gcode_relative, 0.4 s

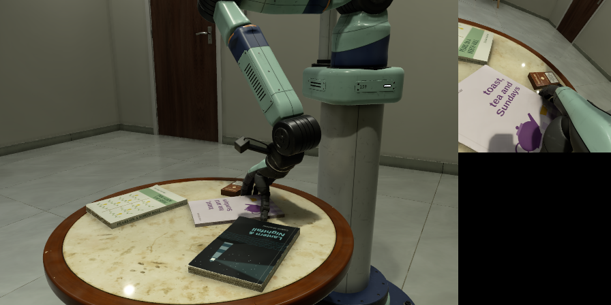R 153 -329 474, -2 -19 -98, -100 -3 3, 96, tips 15 -28 114, 21 119 116, 4 123 115, -12 120 113, -28 116 93. Camera 970 -554 829, -95 19 -25, 21 98 -2

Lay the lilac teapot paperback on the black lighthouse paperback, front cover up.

M100 (thumb) 0.4 15.3 6.8
M100 (index) 0.1 -10.3 4.5
M100 (middle) 0.1 -5.4 1.4
M100 (ring) 0.0 -2.9 1.0
M100 (little) 0.0 -1.8 0.5
